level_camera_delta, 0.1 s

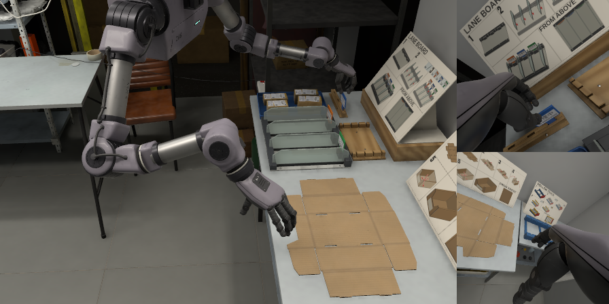R 73 746 756, 0 100 0, 93 0 -38, 96, tips 15 -12 123, 26 105 124, 5 106 125, -16 106 122, -40 102 103. L 472 907 1664, 6 100 0, -100 6 -4, 14, tips 15 -32 125, 22 -61 125, 5 -62 125, -12 -62 122, -31 -62 109. Base. Camera 1016, -1 59 81, 100 2 0

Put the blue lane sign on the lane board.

R500500500 L500502500500500500499t500500500i500500500m500500500r500500500l500501500
